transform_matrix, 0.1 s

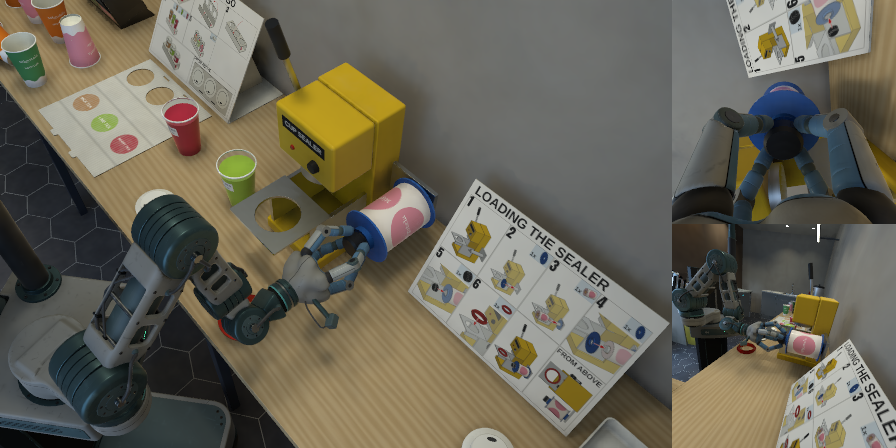R 567 292 169, 65 76 0, -63 54 -56, 43, tips 0 -32 156, 31 0 157, 0 31 157, -31 0 157. Base. Camera 624 -417 1150, -8 61 -79, 99 14 1
matrix: 0.423 -0.626 0.655 0.567 -0.364 0.544 0.756 0.292 -0.830 -0.558 0.002 0.169; gripper: 0.043; thumb: 0.000 -0.032 0.156; index: 0.031 0.000 0.157; middle: 0.000 0.031 0.157; ring: -0.031 0.000 0.157
base: 0.000 0.000 0.000

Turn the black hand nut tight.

matrix: 0.086 -0.745 0.662 0.567 -0.078 0.657 0.750 0.289 -0.993 -0.116 -0.002 0.169; gripper: 0.029; thumb: 0.000 -0.021 0.152; index: 0.013 0.000 0.149; middle: 0.000 0.013 0.149; ring: -0.013 0.000 0.149
